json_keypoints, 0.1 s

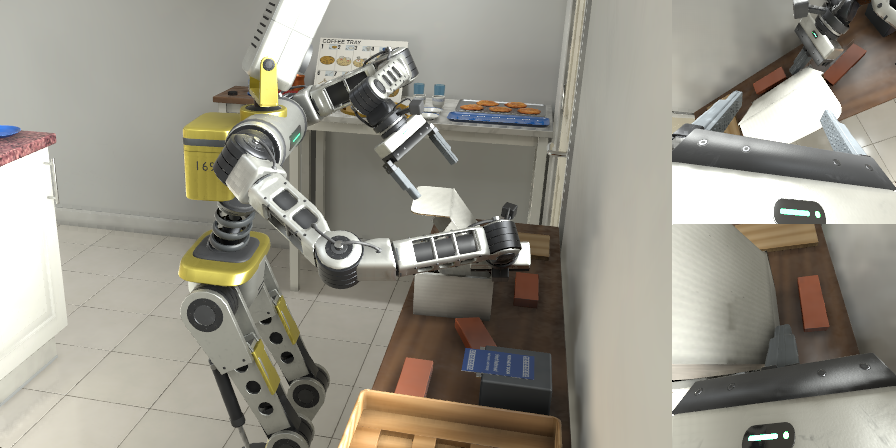R 564 -165 96, 6 79 -61, 100 -1 9, 0. L 420 -117 272, 67 -7 -74, -57 -69 -45, 110. Base. Camera 448 -1672 732, -14 93 -35, 99 15 2
{"right": {"points": [556.5, -259.2, 169.4, 553.8, -164.4, 95.1, 573.7, -164.6, 96.9]}, "left": {"points": [339.5, -108.8, 361.0, 382.7, -162.0, 242.9, 457.0, -72.9, 301.5]}, "base": [0.0, 0.0, 0.000]}

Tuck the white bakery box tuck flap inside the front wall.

{"right": {"points": [554.5, -260.9, 167.8, 551.7, -166.3, 93.4, 571.7, -166.4, 95.2]}, "left": {"points": [355.8, -108.1, 336.0, 398.9, -161.2, 218.0, 473.3, -72.1, 276.5]}, "base": [0.0, -0.1, 0.000]}
